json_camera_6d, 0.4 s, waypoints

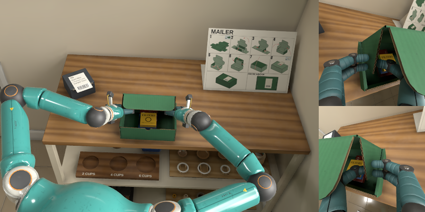R 63 18 1474, -36 -16 92, 93 2 37, 2, tips 0 -12 130, 12 6 130, -12 7 130. L -147 11 1472, 33 -13 93, 94 5 -33, 14, tips 0 16 130, 12 -14 130, -12 -16 131. Base. Camera 1234, 4 -67 -74
{"right": {"position": [0.063, 0.018, 1.474], "rotation": [0.079, -0.987, -0.140, 0.928, 0.022, 0.373], "gripper": 0.002, "thumb": [0.000, -0.012, 0.130], "index": [0.012, 0.006, 0.130], "middle": [-0.012, 0.007, 0.130]}, "left": {"position": [-0.147, 0.011, 1.472], "rotation": [0.007, -0.990, -0.139, 0.943, 0.053, -0.328], "gripper": 0.014, "thumb": [0.000, 0.016, 0.130], "index": [0.012, -0.014, 0.130], "middle": [-0.012, -0.016, 0.131]}, "base": [0.000, 0.000, 0.000]}

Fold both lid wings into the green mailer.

{"right": {"position": [0.062, 0.019, 1.475], "rotation": [0.080, -0.987, -0.137, 0.927, 0.022, 0.376], "gripper": 0.000, "thumb": [0.000, -0.004, 0.125], "index": [0.012, 0.002, 0.129], "middle": [-0.012, 0.002, 0.127]}, "left": {"position": [-0.150, 0.011, 1.455], "rotation": [0.006, -0.990, -0.139, 0.943, 0.052, -0.328], "gripper": 0.015, "thumb": [0.000, 0.017, 0.129], "index": [0.012, -0.015, 0.131], "middle": [-0.012, -0.015, 0.131]}, "base": [0.000, 0.000, 0.000]}
